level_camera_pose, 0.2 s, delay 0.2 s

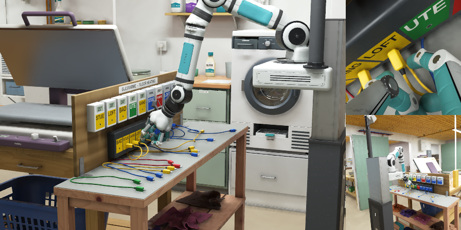R -109 508 2226, -57 78 25, 72 62 -29, 39, tips 0 28 100, 20 -6 147, 16 22 108, -16 22 108, -20 -6 146. Base. Camera 562, 0 18 98, 100 0 0
R473627806443578525572562471039t500500500i500500500m500500500r500500500l500500500 B500500500

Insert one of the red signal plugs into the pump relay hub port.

R478623803449578535565562457039r500500499l500501500
